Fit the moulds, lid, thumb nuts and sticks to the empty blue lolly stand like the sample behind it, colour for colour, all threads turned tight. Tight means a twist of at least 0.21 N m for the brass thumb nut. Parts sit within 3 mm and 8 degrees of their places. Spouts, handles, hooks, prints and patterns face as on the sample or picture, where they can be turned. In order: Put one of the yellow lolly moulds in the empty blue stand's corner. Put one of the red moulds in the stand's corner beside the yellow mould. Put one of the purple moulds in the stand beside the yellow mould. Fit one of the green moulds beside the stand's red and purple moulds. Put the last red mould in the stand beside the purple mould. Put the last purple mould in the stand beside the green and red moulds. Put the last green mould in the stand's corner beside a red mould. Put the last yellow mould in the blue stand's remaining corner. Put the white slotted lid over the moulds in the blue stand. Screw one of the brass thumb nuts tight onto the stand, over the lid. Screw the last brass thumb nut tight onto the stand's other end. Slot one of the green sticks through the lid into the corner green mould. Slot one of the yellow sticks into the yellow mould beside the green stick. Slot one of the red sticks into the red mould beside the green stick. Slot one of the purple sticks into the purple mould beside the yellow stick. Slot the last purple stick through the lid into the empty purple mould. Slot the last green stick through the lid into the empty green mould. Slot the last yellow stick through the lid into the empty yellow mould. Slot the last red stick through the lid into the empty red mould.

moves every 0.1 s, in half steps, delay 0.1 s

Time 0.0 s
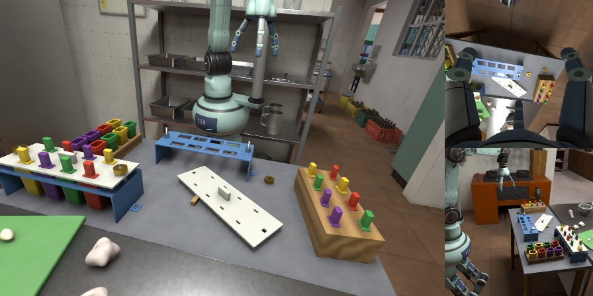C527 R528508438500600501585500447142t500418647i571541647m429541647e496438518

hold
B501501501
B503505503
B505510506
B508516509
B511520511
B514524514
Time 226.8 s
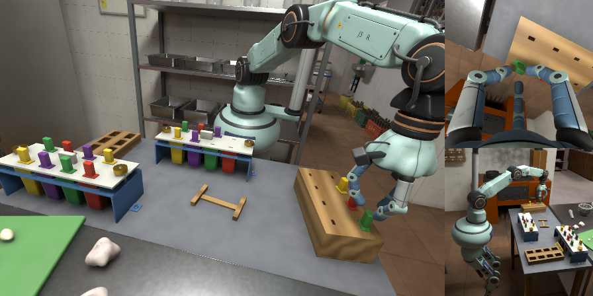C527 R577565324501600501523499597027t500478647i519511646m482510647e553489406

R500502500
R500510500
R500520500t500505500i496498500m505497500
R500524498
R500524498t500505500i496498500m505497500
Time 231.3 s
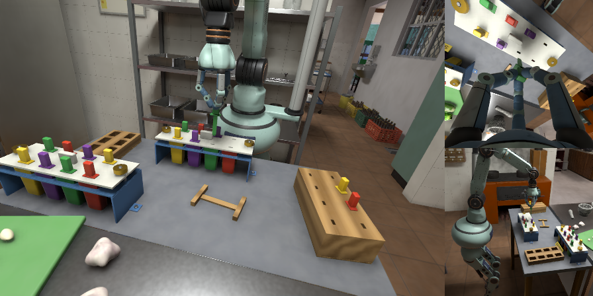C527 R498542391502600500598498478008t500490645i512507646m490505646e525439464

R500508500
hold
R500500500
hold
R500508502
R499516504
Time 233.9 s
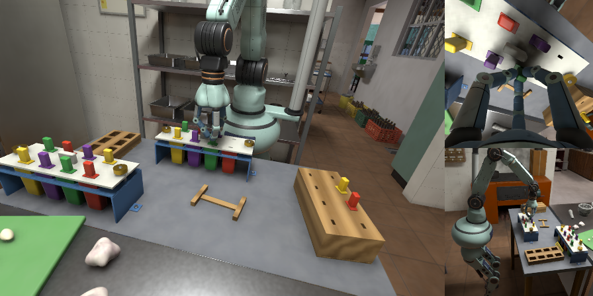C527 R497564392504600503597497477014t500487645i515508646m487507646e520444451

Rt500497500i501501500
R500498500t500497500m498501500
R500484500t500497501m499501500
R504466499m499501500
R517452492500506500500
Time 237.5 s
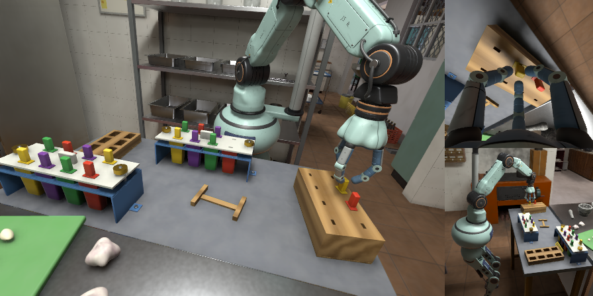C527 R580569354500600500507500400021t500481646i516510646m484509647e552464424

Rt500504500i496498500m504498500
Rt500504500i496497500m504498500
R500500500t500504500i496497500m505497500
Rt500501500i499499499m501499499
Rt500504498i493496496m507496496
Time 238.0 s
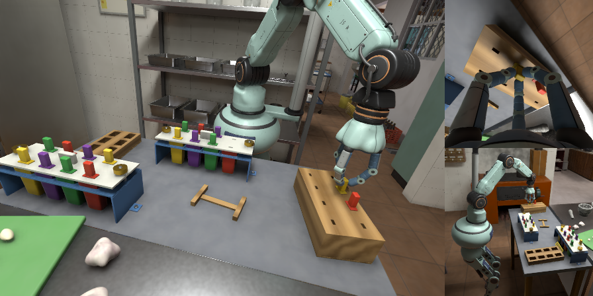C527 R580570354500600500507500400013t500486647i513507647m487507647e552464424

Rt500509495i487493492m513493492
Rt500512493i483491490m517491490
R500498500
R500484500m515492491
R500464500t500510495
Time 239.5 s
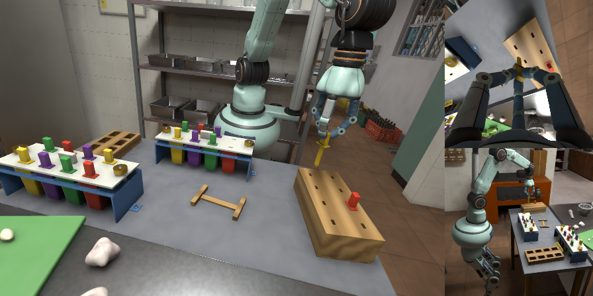C527 R562545368501600500541499409009t500488645i512506646m489505646e539446446

R434490547500464500500
R435488549500464502500
R435488549500464502500
R436490546500464502500
R434490547502464502500
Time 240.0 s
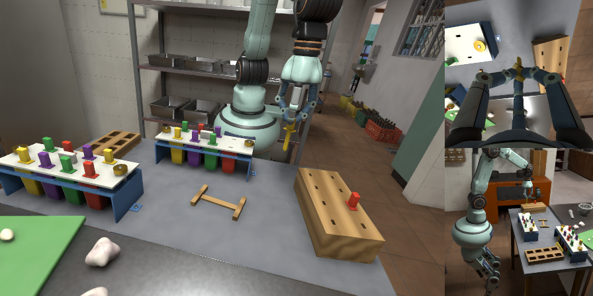C527 R545542381501600499569499428009t500488645i512506646m489505646e532440460

R435490549502462502500i484492491m516494491
R435488549500462500500
R435488549500464500500
R433490549500464502500
R436492546500464502500
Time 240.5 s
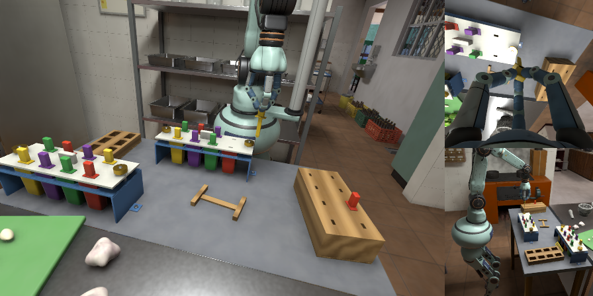C527 R529539393502600499588498452009t500488645i512506646m489506646e530437471

R443500541500466502500
R454510532500472502500
R472524520500484502500
R488530509
R497522503500498502500
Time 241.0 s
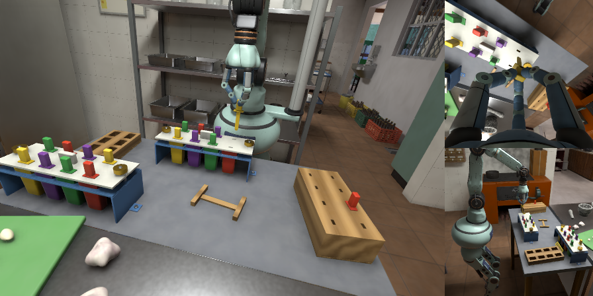C527 R515541403502600499597498477009t500488645i512506646m489506646e530436478

hold
R500500500500500500500
Ri483493490m517495490
R500502500
R502508502
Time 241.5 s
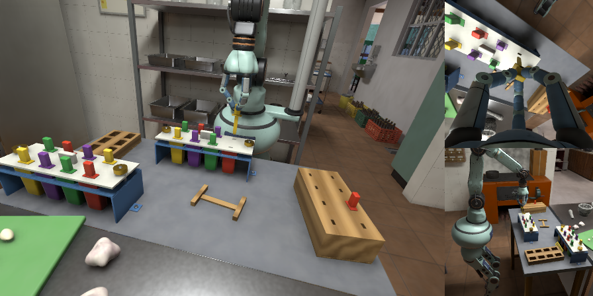C527 R515544403501600500598499478009t500488645i512507646m489506646e530436476

R503514503
R503518503
R500518502
R502520500
R502520498
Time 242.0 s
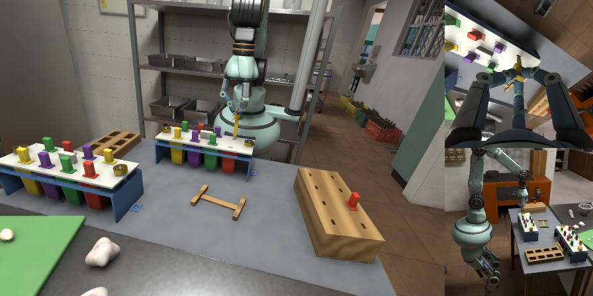C527 R515547404501600500598499478009t500488645i512507646m489506646e530436475

R501512496
hold
hold
Rt500508496
R500502500
R500512500
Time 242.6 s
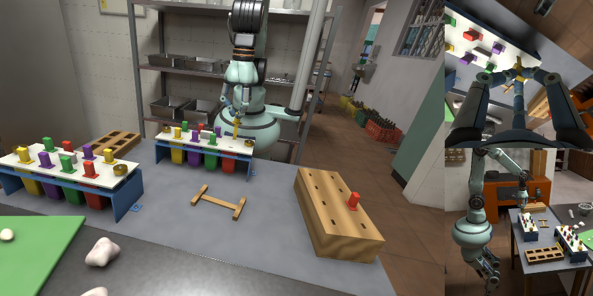C527 R516550403501600500598499478009t500488645i512507646m489506646e529436473

R498526500500498498500
R498544500
R498554502500498498500
R498550502
R498536502t500506497i487494493m513496493
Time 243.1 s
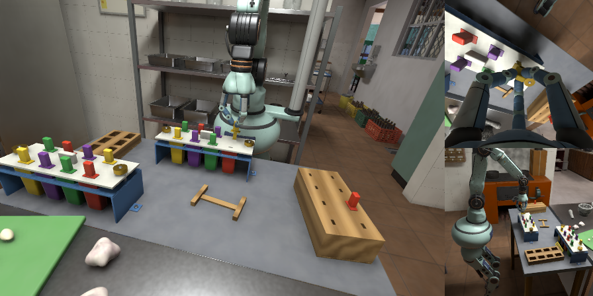C527 R515560404503600500598497479009t500488645i512507646m489506646e528438466

R500520502t500502499i495498498m505499498
R500508500t500499500i501501500m499501500
Rt500497500i503502500m497502500
R500502500t500497500
hold
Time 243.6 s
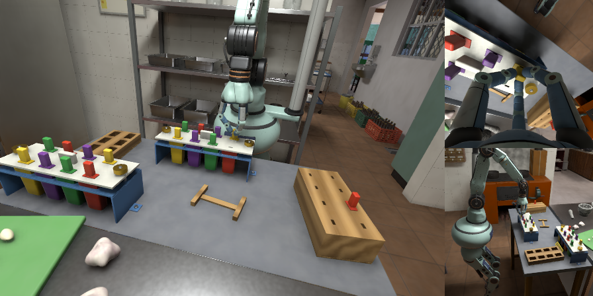C527 R515564404503600499598497479013t500487645i514508646m487507646e527439464

Rm498501500
R500496500t500498500i501501500
R500482500t500497501
R502466498m499501500
R512454489500508500500t500498501i501500500
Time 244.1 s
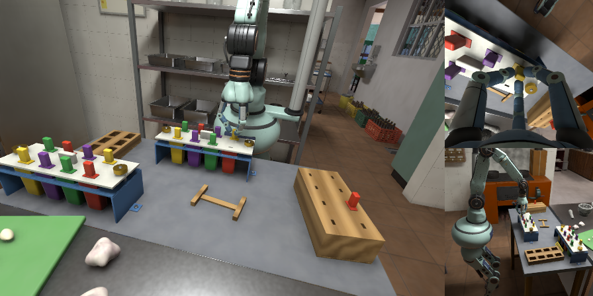C527 R515561404503600499598497479019t500483646i515509646m485509646e528438466

R526452476500516500500t500496500i503502500m496502500
R541470461502526500500t500496500
R554492447502534500500
R559504440502538498500m499501501
R557506443500538498500
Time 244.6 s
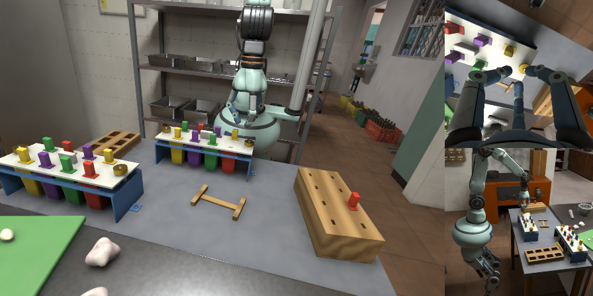C527 R523554396502600500592498462027t500478646i518511646m481511646e529438465

R558506445500540500500
R558504445500538500500i501500500
R558504445500538498500
R556506445500538498500
R558506445500538500500
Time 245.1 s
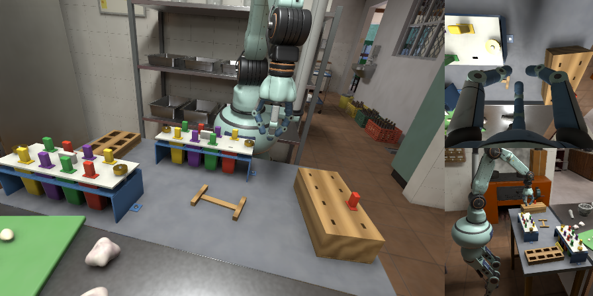C527 R539555380502600500573499432028t500478646i519511646m481511647e532443452

R557506443500538500500
R559504442500538498500
R558504445500538498500
R558504445500538500500
R557506443500538500500
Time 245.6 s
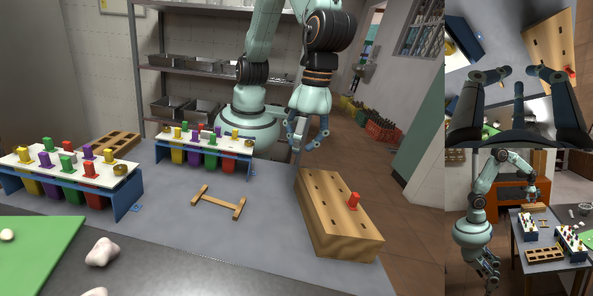C527 R556556363501600500541500409028t500478646i519511646m481511647e540452436

R556506445500538500500
R558506445500538500500
R558504445500538500500
R558506445500538498500
R552514448500534498500
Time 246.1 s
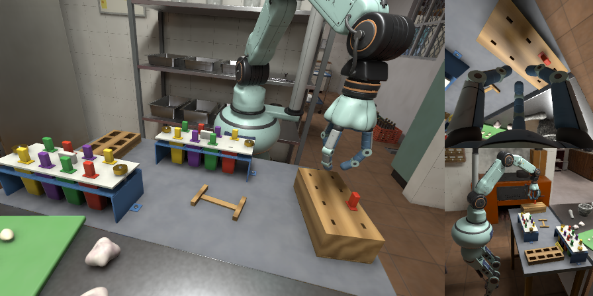C527 R570558350500600501510501401028t500478646i519511646m481511647e546461426

R544522456500528500500
R527530474498518500500
R512534489498508500500
R502520498
R500508500
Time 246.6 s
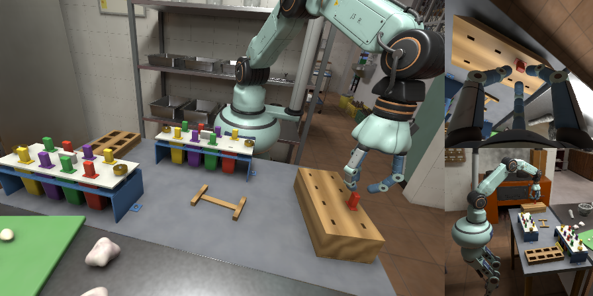C527 R579565340500600501488501401028t500478646i519511646m481511647e552472417

hold
R500500500
R500500500
R500510500
R500522500500496500500t500504500i496498500m505497499
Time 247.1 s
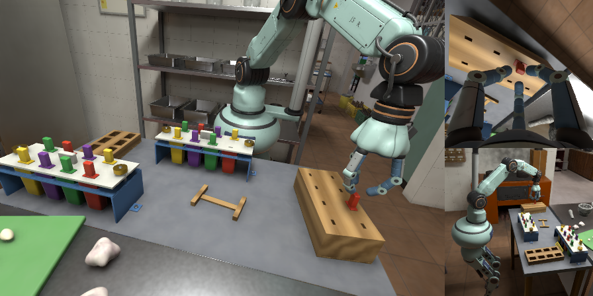C527 R579566340501600501488501401028t500478646i519511646m481511647e552472417

R500526500500494500500
R500524500498494502500t500504500i496498500m505497500
R500514500t500504500i496498500m504498500
Rt500504500i496498500m504498500
R500500500t500504500i496497500m504497500
